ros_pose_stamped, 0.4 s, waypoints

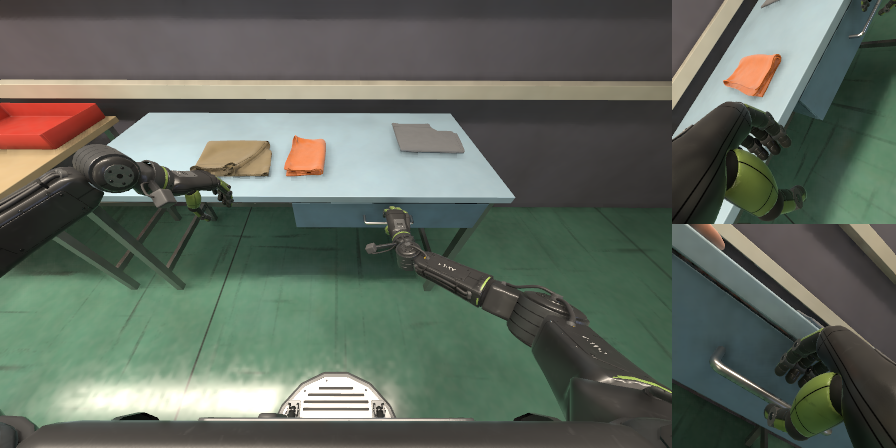R 647 -184 764, 62 1 -78, 78 0 62, 31, tips 15 24 124, 21 70 125, 4 70 126, -13 70 122, -28 73 109. L 504 304 972, 8 0 -100, -82 57 -7, 44, tips 15 -17 124, 21 -76 125, 4 -76 125, -13 -77 122, -28 -79 109. Base. Head 0 49. Camera 101 1 1377, 66 0 -75, 0 -100 0
right_pose: {position: {x: 0.6473, y: -0.1842, z: 0.7639}, orientation: {x: 0.667, y: 0.668, z: 0.236, w: 0.231}}
right_gripper: {position: 0.0311}
right_thumb: {thumb_x: 0.0146, thumb_y: 0.0237, thumb_z: 0.1242}
right_index: {index_x: 0.0212, index_y: 0.0699, index_z: 0.1255}
right_middle: {middle_x: 0.0041, middle_y: 0.0696, middle_z: 0.1257}
right_ring: {ring_x: -0.0127, ring_y: 0.0702, ring_z: 0.1218}
right_little: {little_x: -0.0278, little_y: 0.0727, little_z: 0.1093}
left_pose: {position: {x: 0.5042, y: 0.3037, z: 0.9719}, orientation: {x: -0.463, y: 0.885, z: -0.017, w: 0.038}}
left_gripper: {position: 0.0436}
left_thumb: {thumb_x: 0.0148, thumb_y: -0.0174, thumb_z: 0.1242}
left_index: {index_x: 0.0214, index_y: -0.0761, index_z: 0.1250}
left_middle: {middle_x: 0.0040, middle_y: -0.0761, middle_z: 0.1252}
left_ring: {ring_x: -0.0125, ring_y: -0.0765, ring_z: 0.1215}
left_little: {little_x: -0.0277, little_y: -0.0786, little_z: 0.1094}
base: {forward: 0.0000, left: 0.0000, turn_left: 0.000}
head: {pan: 0.001, tilt: 0.850}

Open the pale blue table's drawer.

right_pose: {position: {x: 0.6676, y: -0.1835, z: 0.7373}, orientation: {x: 0.666, y: 0.672, z: 0.235, w: 0.225}}
right_gripper: {position: 0.0309}
right_thumb: {thumb_x: 0.0145, thumb_y: 0.0239, thumb_z: 0.1249}
right_index: {index_x: 0.0212, index_y: 0.0701, index_z: 0.1257}
right_middle: {middle_x: 0.0041, middle_y: 0.0695, middle_z: 0.1258}
right_ring: {ring_x: -0.0127, ring_y: 0.0700, ring_z: 0.1218}
right_little: {little_x: -0.0277, little_y: 0.0725, little_z: 0.1092}
left_pose: {position: {x: 0.5043, y: 0.3038, z: 0.9717}, orientation: {x: -0.463, y: 0.885, z: -0.017, w: 0.038}}
left_gripper: {position: 0.0439}
left_thumb: {thumb_x: 0.0149, thumb_y: -0.0172, thumb_z: 0.1242}
left_index: {index_x: 0.0214, index_y: -0.0755, index_z: 0.1258}
left_middle: {middle_x: 0.0041, middle_y: -0.0761, middle_z: 0.1252}
left_ring: {ring_x: -0.0125, ring_y: -0.0766, ring_z: 0.1215}
left_little: {little_x: -0.0276, little_y: -0.0788, little_z: 0.1094}
base: {forward: 0.0002, left: 0.0000, turn_left: 0.000}
head: {pan: 0.003, tilt: 0.850}
